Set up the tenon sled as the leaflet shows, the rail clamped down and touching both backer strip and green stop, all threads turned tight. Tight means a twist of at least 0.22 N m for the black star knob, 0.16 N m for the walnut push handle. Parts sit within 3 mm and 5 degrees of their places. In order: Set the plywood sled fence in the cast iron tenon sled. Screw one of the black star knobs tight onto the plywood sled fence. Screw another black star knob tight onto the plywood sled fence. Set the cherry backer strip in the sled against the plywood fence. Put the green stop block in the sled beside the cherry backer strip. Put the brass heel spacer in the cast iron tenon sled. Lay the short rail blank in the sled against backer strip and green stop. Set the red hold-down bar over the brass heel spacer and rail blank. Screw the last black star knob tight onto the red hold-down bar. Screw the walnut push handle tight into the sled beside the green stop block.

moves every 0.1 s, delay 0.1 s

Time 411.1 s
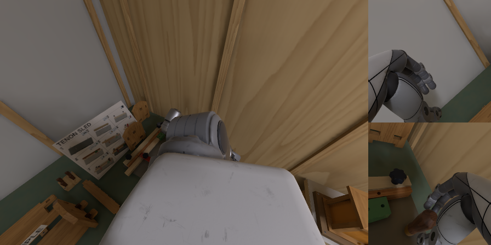C546 R473665397502600499461501592044t514520634i526581635m507581636r490543571e552629322 L333597225470591528566541437032t515473634i525425635m507426635r489425631e406593124 E419546

R501498500500443502500
R501498499499444502500
R502497499499446502500
R502498500499448502500e501413565
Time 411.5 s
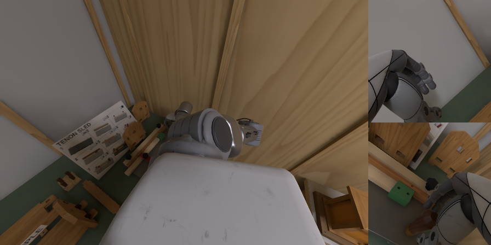C546 R472665396502600501406502533044t514521634i526581635m507581636r490543571e568596344 L333597225470591528566541437032t515473634i525425635m507426635r489425631e406593123 E419546

R502498500498451501500e483436554
R501498500498450501500
R500497499499448501500
R499496499499446501500
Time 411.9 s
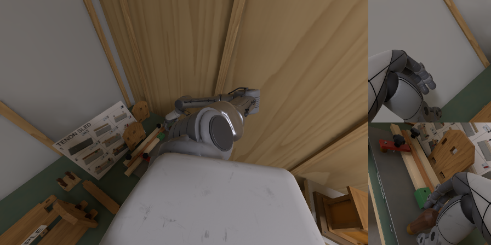C546 R473666396501600501405502470044t514521634i526581635m507581636r490543571e563580359 L333598225471591528566541437032t515473634i525425635m507426635r489425631e406593123 E419546

R500496499498444500500
R500497499498443500500
R499497499499445499500
R500497499499453499500
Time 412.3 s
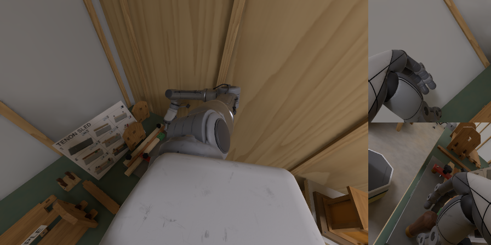C546 R473666396499600501465501406044t514521634i526581635m507581636r490543571e542582371 L333598225470591528566541437032t515473634i525425635m507426635r489425631e406593123 E419546

R501497500499463499500
R502498499500473499500
R501498499500481499500t500501500i500499500m500498500
R501498499500489499500t501505500i500495500m500494500
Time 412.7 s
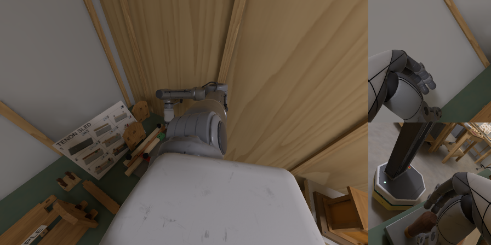C546 R473665396499600500508500400044t514521634i526580635m507581636r490543571e533582375 L333598225470591528566541437032t515473634i525425635m507426635r489425631e406593123 E419546

Rt501508500i500492500m500491500
Rt502510500i500490500m500490500
Rt502509500i500495500m500494499
Rt500498500i500495500m500495500
